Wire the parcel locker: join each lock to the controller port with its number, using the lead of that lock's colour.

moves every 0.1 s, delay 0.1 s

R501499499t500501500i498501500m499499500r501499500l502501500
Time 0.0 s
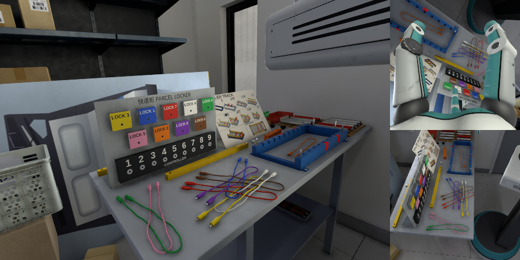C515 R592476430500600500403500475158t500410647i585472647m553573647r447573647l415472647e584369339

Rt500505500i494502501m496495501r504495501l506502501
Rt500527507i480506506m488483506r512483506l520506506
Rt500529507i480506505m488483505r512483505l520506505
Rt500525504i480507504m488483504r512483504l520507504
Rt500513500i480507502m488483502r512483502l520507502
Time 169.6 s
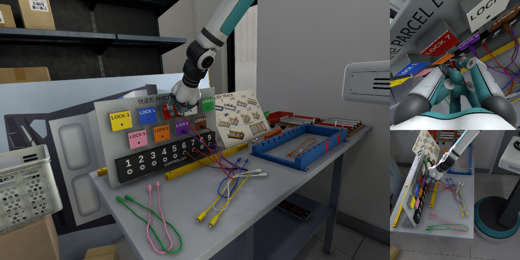C515 R478537437462579549549562438024t500516622i511499646m485480576r512485598l488499646e572419376

R494502509498500499500
R494501509498500499500
R496499507
R498499504
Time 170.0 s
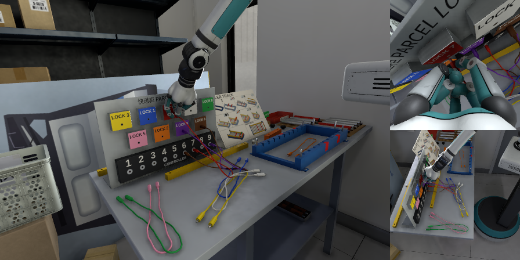C515 R475538442463581546550559436024t500516622i511499646m485480576r512485598l488499646e570423379

R499498503
R499497502
R499498501
hold
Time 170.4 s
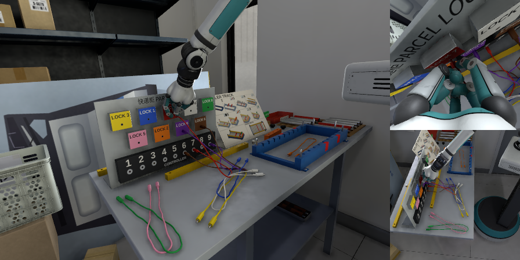C515 R474538443464581546550559436024t500516622i511501645m485480576r512485598l488500646e570424379

hold
R501498500
hold
R501498502
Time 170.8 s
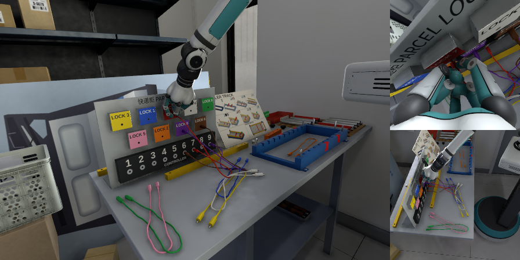C515 R474538443464581546550559436024t500516622i511501645m485480576r512485598l488500646e569424380

R501498503
R501498503
R500497502
R498497500
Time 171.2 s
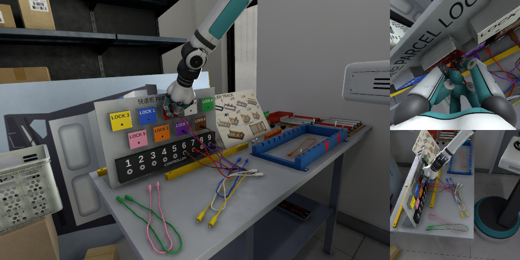C515 R474538444464581546550559436024t500516622i511502645m485480576r512485598l488502645e570424380

R496498498
hold
R498499500
R500498502
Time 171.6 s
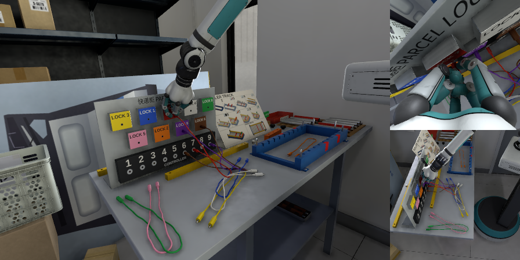C515 R473538443464581546550559436024t500516622i511503645m485480576r512485598l488502645e569425380

R501496504
R501498504
R500500503
R500500502
